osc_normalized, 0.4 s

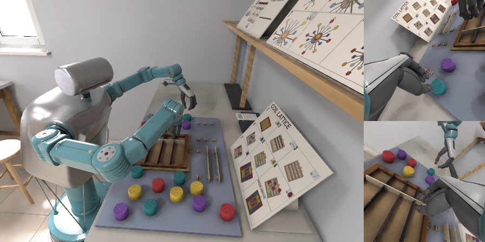R 586 -11 87, -7 2 -100, 18 98 1, 15, tips 15 32 124, 21 62 125, 4 63 125. L 628 265 99, 0 0 -100, -88 47 0, 16, tips 15 -31 125, 21 -62 125, 4 -62 125. Base. Camera 690 -771 616, -8 86 -51, 100 10 1

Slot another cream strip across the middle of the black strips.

[0.324, -0.256, 0.003, -0.015, -0.024, -0.643, 0.67, 0.000, 0.000, 0.000, 0.000, 0.000, 0.000, 0.000, 0.000, 0.000, 0.000, 0.000, 0.000, 0.000, 0.000, 0.000, 0.66, 0.000, 0.000, 0.000, 0.000, 0.000, 0.000, 0.000, 0.000, 0.000, 0.000, 0.000, 0.000]
